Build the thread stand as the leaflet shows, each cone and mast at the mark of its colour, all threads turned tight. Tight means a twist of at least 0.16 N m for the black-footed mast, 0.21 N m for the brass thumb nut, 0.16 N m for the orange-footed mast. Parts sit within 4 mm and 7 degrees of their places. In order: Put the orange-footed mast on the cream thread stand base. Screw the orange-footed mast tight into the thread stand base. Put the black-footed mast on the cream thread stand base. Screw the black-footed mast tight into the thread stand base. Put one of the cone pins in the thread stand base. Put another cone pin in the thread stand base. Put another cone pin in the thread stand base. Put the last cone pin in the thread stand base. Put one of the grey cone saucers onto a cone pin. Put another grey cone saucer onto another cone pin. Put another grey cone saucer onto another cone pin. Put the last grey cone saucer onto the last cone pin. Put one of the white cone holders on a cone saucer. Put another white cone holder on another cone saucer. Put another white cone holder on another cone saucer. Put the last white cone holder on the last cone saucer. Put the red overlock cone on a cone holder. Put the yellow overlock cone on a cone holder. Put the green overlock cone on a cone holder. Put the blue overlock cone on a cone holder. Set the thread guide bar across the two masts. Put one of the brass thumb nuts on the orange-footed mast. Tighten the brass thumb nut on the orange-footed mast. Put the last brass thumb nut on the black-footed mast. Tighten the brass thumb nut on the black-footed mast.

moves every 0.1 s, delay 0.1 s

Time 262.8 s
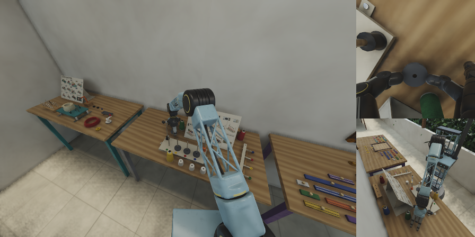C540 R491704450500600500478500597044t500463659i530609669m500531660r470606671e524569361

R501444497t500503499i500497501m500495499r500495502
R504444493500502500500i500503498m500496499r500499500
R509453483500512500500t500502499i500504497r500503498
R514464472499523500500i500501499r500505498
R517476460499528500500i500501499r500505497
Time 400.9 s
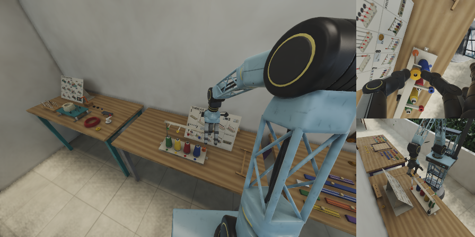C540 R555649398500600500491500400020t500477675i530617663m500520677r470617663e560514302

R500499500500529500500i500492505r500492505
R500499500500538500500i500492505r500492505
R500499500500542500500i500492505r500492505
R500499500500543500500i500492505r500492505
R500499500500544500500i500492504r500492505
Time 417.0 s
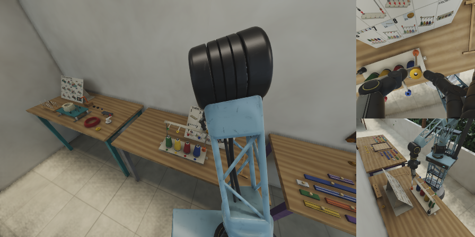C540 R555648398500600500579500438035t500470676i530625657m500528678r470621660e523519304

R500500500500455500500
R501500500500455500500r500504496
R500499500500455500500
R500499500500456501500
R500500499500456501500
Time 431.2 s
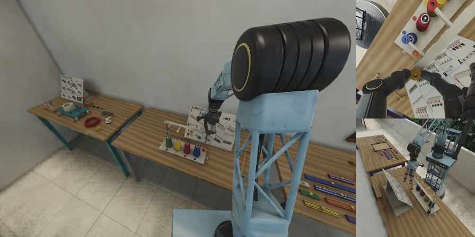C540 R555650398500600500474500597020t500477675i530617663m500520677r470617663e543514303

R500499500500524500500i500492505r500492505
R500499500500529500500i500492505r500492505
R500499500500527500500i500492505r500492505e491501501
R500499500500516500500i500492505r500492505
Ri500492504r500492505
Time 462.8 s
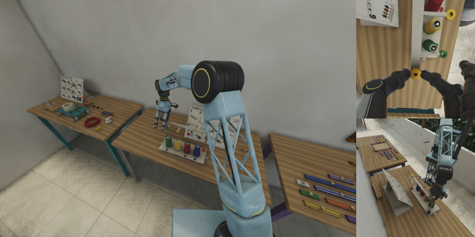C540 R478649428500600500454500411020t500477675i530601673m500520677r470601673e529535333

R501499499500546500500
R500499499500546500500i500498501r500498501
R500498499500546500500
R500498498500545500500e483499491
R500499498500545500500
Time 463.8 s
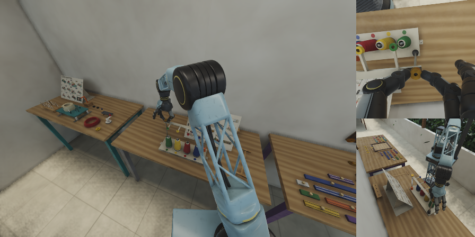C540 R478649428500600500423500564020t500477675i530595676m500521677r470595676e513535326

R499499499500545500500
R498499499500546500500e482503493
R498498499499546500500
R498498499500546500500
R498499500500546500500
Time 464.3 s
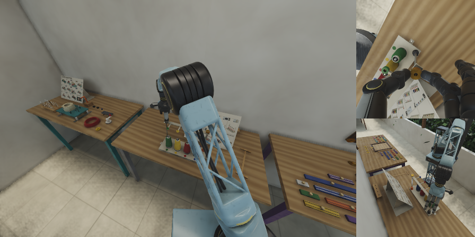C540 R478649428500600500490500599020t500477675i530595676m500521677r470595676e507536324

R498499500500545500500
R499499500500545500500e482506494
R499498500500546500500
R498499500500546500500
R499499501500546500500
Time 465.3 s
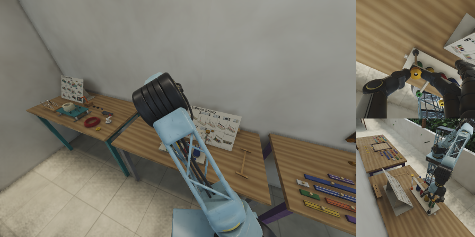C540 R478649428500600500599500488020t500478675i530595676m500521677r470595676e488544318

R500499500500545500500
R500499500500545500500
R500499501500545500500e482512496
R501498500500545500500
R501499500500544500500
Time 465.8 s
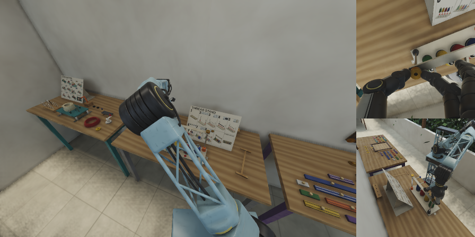C540 R478649428500600500563500422020t500478675i530595676m500521677r470595676e481548316

R501499500500538500500
R501499500500529500500t500520492m500471487
R501499500500516500500t500507498m500489497
Rt500499500m500500501
R501499499m500501500
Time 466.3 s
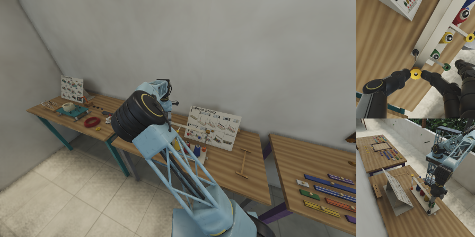C540 R478649428500600500507500400021t500477675i530595676m500521677r470595676e475553315

Rt500500499
Rt500500499m500500499
Rt500498499m500502499
Rt500495500i500510495m500505500r500510495
Rt500494500i500517491m500506500r500517491
Rt500496501i500517490m500504501r500520488
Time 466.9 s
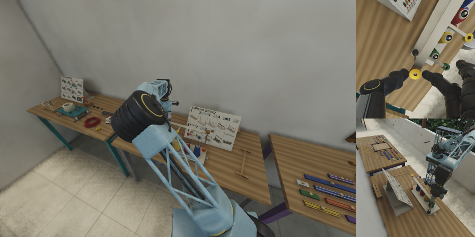C540 R478649428500600500507500400030t500472675i530600674m500526677r470600674e475553315

R500500500500497500500i500516489r500516489
R500500500500481500500i500513490r500512491e504497500
R500499500500464500500i500510492r500509493
R501499500501456500500i500506495
R501499500501454500500r500502498
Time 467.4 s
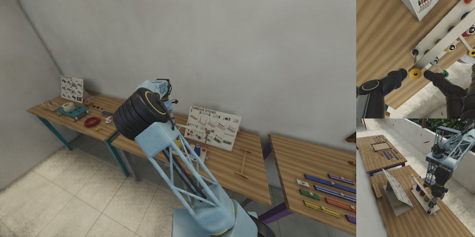C540 R478648428500600500542500409037t500469676i530622659m500529678r470623659e477551315

R500500500500454500500i500502498r500502498
R500499500500455500500e515490504
R500499500500455501500
R500499499500455501500r500503497
R501500500500455500500
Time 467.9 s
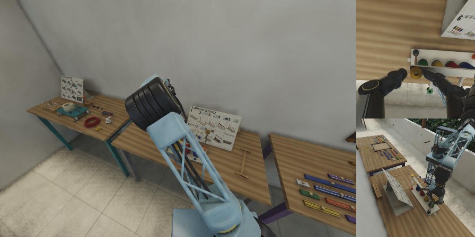C540 R478648428500600500596500473037t500469676i530625657m500529678r470622659e486544318

R501500500501455500500
R500499500501454500500r500504496e514493503
R500499499500454500500r500504496
R500500500500455500500
R500499500500455500500
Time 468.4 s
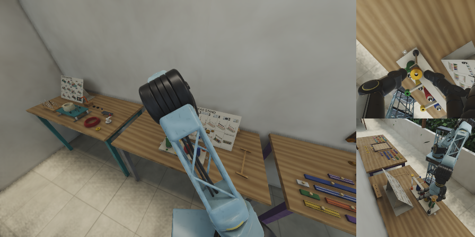C540 R478648428500600500578500563037t500469676i530625657m500529678r470622659e497539320

R500499500500455500500
R500500500500455500500
R501500500500455501500
R501499500500455501500e514495505
R501499500500455500500
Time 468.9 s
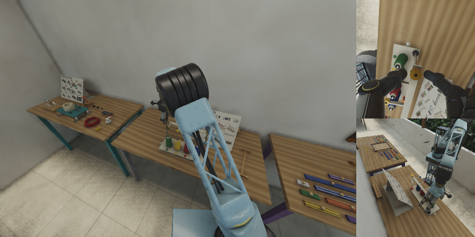C540 R478648428500600500512500599037t500469676i530625657m500529678r470622659e504536323

R499500500500454500500
R501500500500454500500
R501499500500455500500
R500500499500455500500
R500500500500455500500
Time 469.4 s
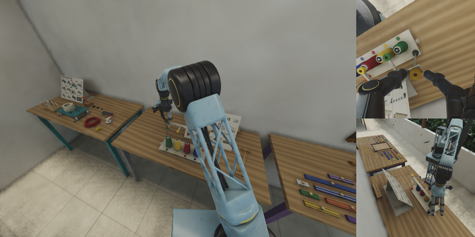C540 R478648428500600500432500573037t500469676i530625657m500529678r470622659e512535326

R501500500500455500500e512499504
R501500500500455500500
R500500500500455500500
R500499500500454500500
R500500500500454500500
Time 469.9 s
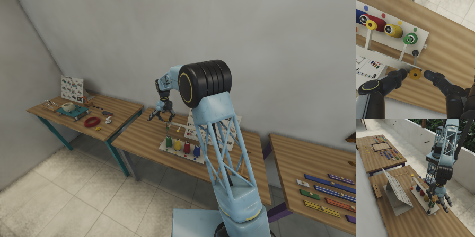C540 R478648428500600500400500496037t500469676i530625657m500529678r470622659e519534329

R500500500500455500500
R501500500500455500500
R501500500500455500500e511500505
R500500500500455500500
R499500500500455500500
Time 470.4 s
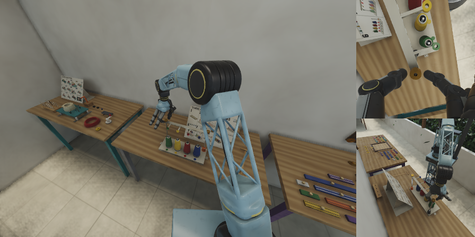C540 R478649428500600500446500416037t500469676i530625657m500529678r470622659e528534333

R501500500500455500500
R501500500500454500500
R500500500500455500500
R500499500500458500500
R500499500500474500500
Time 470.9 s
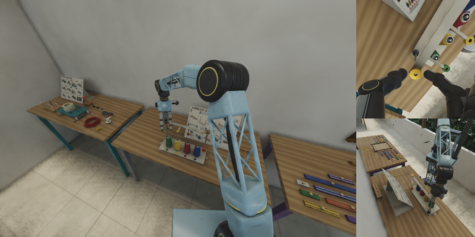C540 R478649428500600500519500402037t500469676i530625657m500529678r470622659e534536336

hold
hold
hold
R501501499
Rt500502500m500498500r500503498
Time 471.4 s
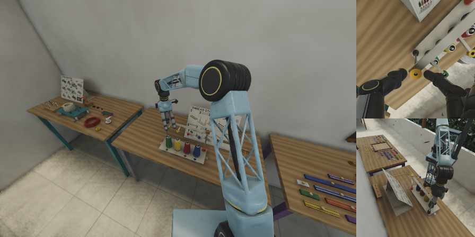C540 R478649428500600500534500406037t500469676i530625657m500529678r470622659e536536337

Rt500506500m500495500
Rt500509500m500491500
Rt500511500m500490500
Rt500507498i500498502m500490497r500499501
Rt500515493i500494505m500477489r500493506
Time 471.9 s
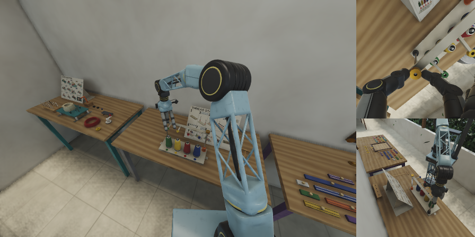C540 R478649428500600500534500406024t500475677i530625657m500522679r470624657e537536337

Rt500524488i500493506m500463480
Rt500526488i500492506m500462480r500492506
R500499500500501500500t500527488i500492506m500462480r500492506
R500499500500511501500i500492506r500492506e494499497
R500499500500523501500i500492505r500492505
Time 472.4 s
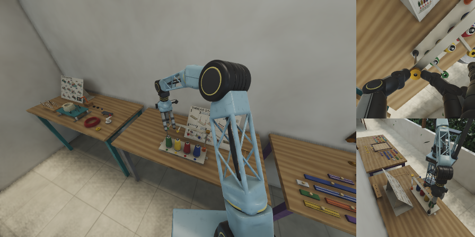C540 R478649428500600500531500405020t500477675i530614665m500520677r470614666e536536337

R500499499500534500500t500526489i500492505r500492505
R500499500500542500500i500492505r500492505
R500499500500545500500i500492505r500492505
R500499500500545500500i500492504r500492504
R500499500500545500500i500493504
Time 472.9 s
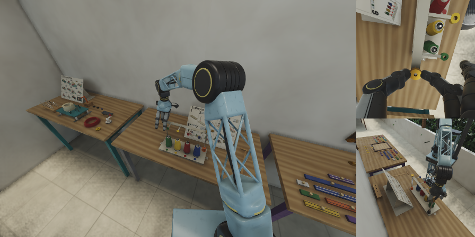C540 R478649428500600500461500408020t500477675i530602673m500520677r470602673e531535334

R500499499500545500500
R500499499500545500500i500496502r500496501
R500499499500545500500e483499492
R500499499500545500500
R500499499500545500500
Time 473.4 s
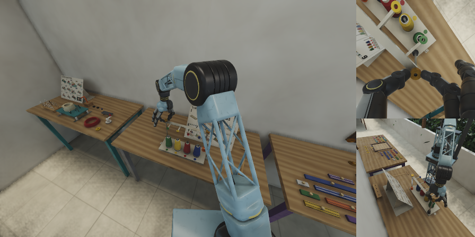C540 R478649428500600500405500469020t500477675i530595676m500520677r470594676e523534331

R500499500499545500500
R500499499499545500500
R500499499500545500500
R500499499500545500500
R500499500500545500500e483502494
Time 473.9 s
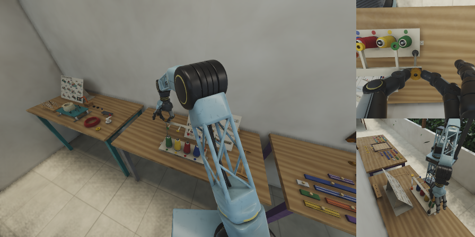C540 R478649428499600500414499551020t500477675i530595677m500520677r470594676e516534327

R500499500500545499500
R500499499500545499500
R500499500500545500500
R500499500500545500500
R500499499500545500500
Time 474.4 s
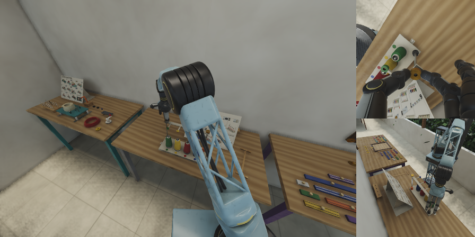C540 R478649428500600500482500598020t500477675i530595677m500520677r470594676e508536324

R500499499500544500500e484504494
R500499500499544500500
R500499500499545500500
R500499500500545500500
R500499499500545500500e483505493
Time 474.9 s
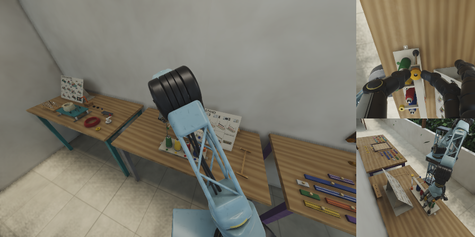C540 R478649428500600500562500578020t500478675i530595677m500521677r470594676e500538322

R500499499500545500500
R500499500500545500500
R500499500500545500500
R500499500500545500500
R500499500500545500500e483510495
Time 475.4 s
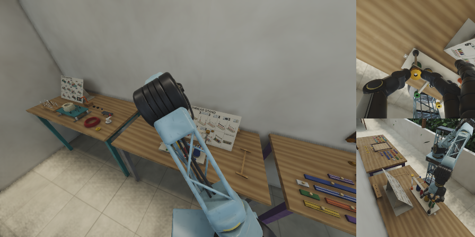C540 R478649428500600500600500505020t500478675i530595677m500521677r470594676e491542319

R500499499500545500500
R500499499500545500500
R500499500500545500500
R500499500500545500500e482512497
R500499500500545500500
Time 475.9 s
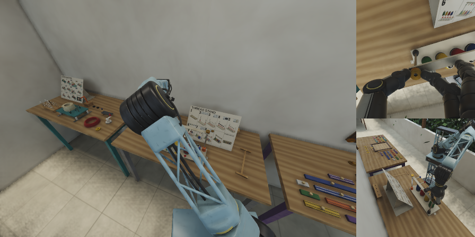C540 R478649428500600500569500428020t500478675i530595677m500521677r470594676e483547316

R500499499500544500500
R500499500500537500500
R500499500500529500500t500520492m500470487
R500499500500516500500t500507498m500489497
Rt500499500m500499500
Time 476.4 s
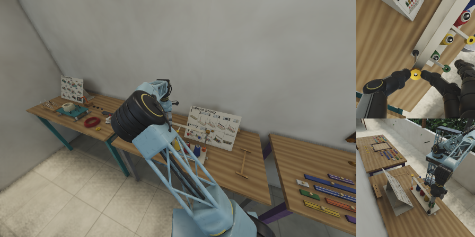C540 R478649428500600500508500400020t500477675i530595677m500521677r470594676e475553315

Rm500500499
Rt500500499m500500499
Rt500500499m500500499
Rt500497500i500504498m500502500r500504498
Rt500494500i500512493m500505500r500512494
Rt500494500i500518490m500506500r500516491
Rt500496500i500520488m500504500r500520488
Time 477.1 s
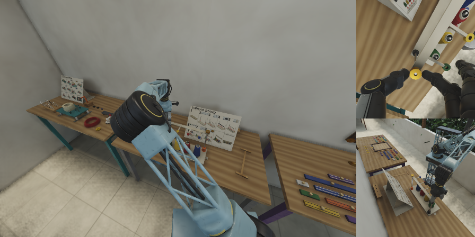C540 R478649428500600500507500400029t500473676i530599674m500525678r470598674e475553315

R501500499500497500500i500517488
R501500499500481500500i500511491r500510493e505496501
R500499500500464501500r500508494
R500499501500456501500r500507495
R501499500500455500500
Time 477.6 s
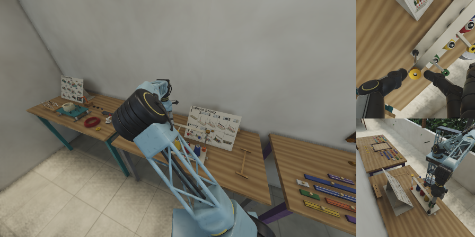C540 R478649428500600500534500406036t500469676i530619662m500529678r470620661e478551315

R500499500501455500500e514489502
R500499500501455500500
R501500499500454500500
R501499500500454500500
R500499500500455500500
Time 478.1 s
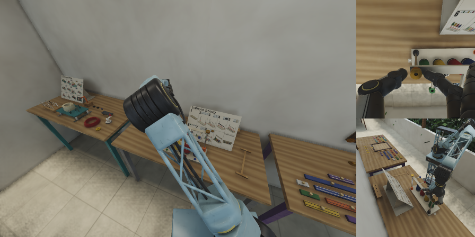C540 R478649428500600500594500465036t500469676i530619662m500529678r470625657e486544318

R500499500500455500500
R501500500500455500500e514493504
R501499500500455501500
R500500499500455501500
R500500500501454500500
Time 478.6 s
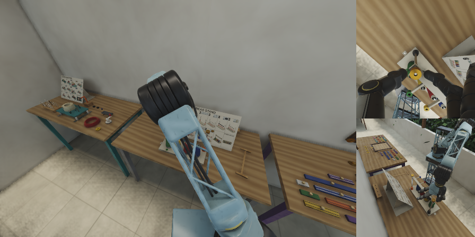C540 R478649428500600500588500548036t500469676i530619662m500529678r470624657e495540320

R500499500501454500500
R500499499500455500500
R501500500500455500500e513496505
R501500500500455500500
R500500499500455500500
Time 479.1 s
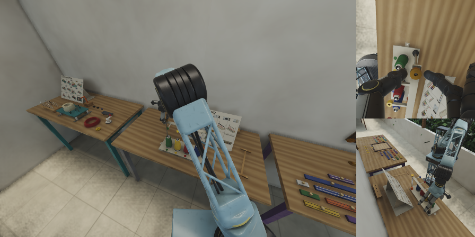C540 R478649428500600500520500598036t500469676i530619662m500529678r470624657e503537323

R501499500500455500500
R501499500500455500500
R500499500500454500500
R500500500500454500500e512499505
R500500500500455500500
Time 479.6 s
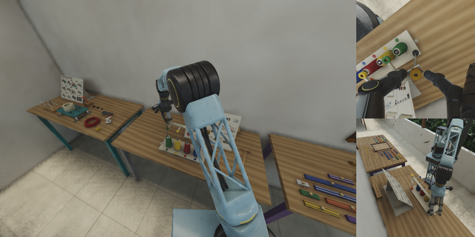C540 R478649428500600500438500579036t500469676i530619662m500529678r470624657e512535326

R500500500500455500500
R501500500500455500500
R501500500500455500500
R500500500500455500500
R500500500500455500500
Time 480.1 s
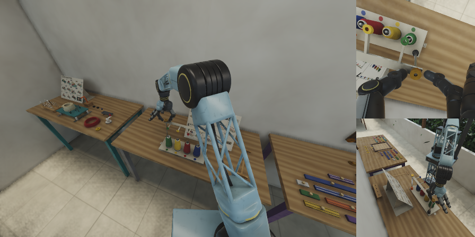C540 R478649428500600500400500504036t500469676i530619662m500529678r470624657e519534329

R500500500500454500500e511500506
R500500500500454500500
R500500500500455500500
R501500500500455500500
R500499500500455500500
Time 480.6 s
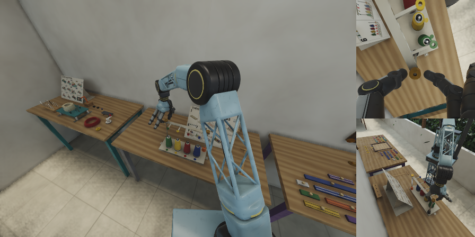C540 R478649428500600500432500427036t500469676i530619662m500529678r470624657e527534332

R500499500500455500500
R500500500500455500500
R501500500500455500500e511503506
R500500500500458500500
R499499500500474500500
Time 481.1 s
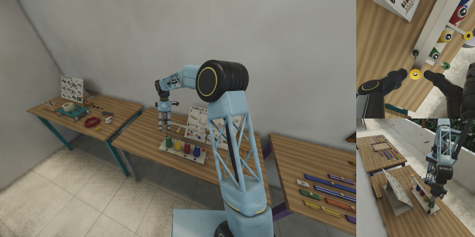C540 R478649428500600500511500401036t500469676i530619662m500529678r470624657e534535336

R501500500500491500500
hold
hold
Rt500501500i500506495m500499500
Rt500505500m500496500
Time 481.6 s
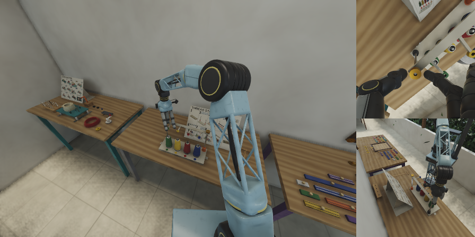C540 R478649428500600500534500406036t500469676i530619662m500529678r470624657e536536337

Rt500508500m500492500
Rt500511500m500490500
Rt500502499i500501499m500497499
Rt500510496i500498502m500485494r500497502
Rt500519492i500495505m500471486r500494505
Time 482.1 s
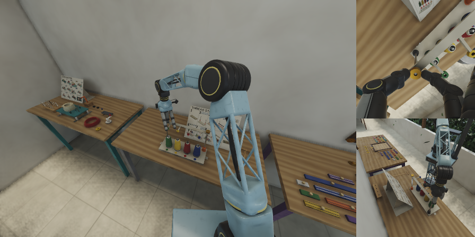C540 R478649428500600500534500406023t500475676i530624658m500522678r470624657e536536337

Rt500525489i500492507m500463481r500493506
R500499500500502500500i500491507r500492506
R500499500500511500500t500526489i500492506m500464482r500492506
R500499500500523500500i500492506r500492506
R500499500500534500500t500525489i500492505r500492505
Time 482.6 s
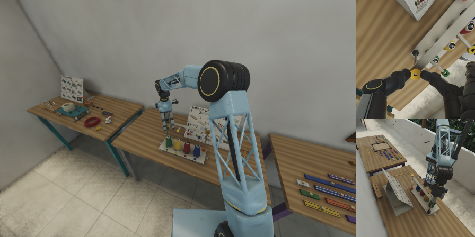C540 R478649428500600500523500403019t500478675i530612667m500520676r470613666e535536337

R500499500500541500500i500495503m500463481r500492505
R500499499500544500500r500493504
R500499499500545500500i500496502r500492504
R500499499500546500500
R500499500500545500500i500495503r500494503e484498492
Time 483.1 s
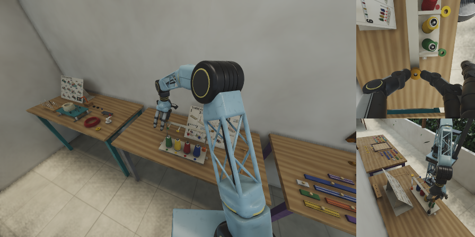C540 R478649428500600500439500420019t500478675i530604672m500520677r470600674e528535333

R500499500500545500500i500495502r500494503
R500499499500545500500
R500499499500545500500
R500498499500545500500i500496502r500499500
R500499499500545500500
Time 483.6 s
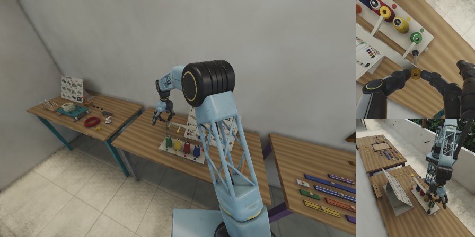C540 R478649428500600500401500485019t500478675i530598675m500520677r470595676e522534330

R500499499500545500500
R500498500500545500500e483501493
R500499500500545500500
R500499499500545500500
R500498499499545500500
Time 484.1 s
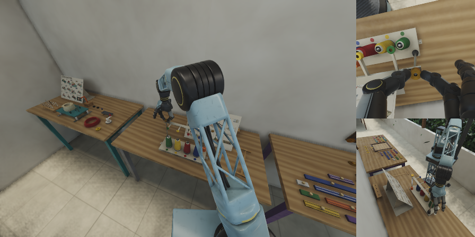C540 R478649428500600500424499565019t500478675i530595676m500520677r470594676e514535327

R500499499499545500500
R500499500500545500500
R500498499500545500500
R500499499500545500500e482504493
R500499500500545500500
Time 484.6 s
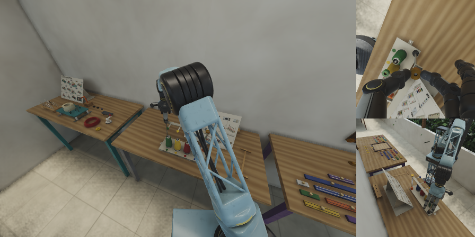C540 R478649428499600500499500600019t500478675i530595676m500520677r470595676e507536324

R499499500500545500500
R500499500499545500500
R500498499499545500500
R500499500500545500500
R500499500500545500500e482507494
